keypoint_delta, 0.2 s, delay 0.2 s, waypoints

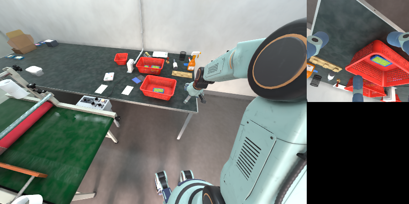R 252 517 492, 3 93 37, -99 -2 14, 92, tips 0 -54 147, 47 27 147, -47 27 146. Base. Head -7 50. Camera 734, 0 77 64, 100 0 0

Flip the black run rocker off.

R499500500504501499495501501t500500500i500500500m500499500 B588553564 E503500
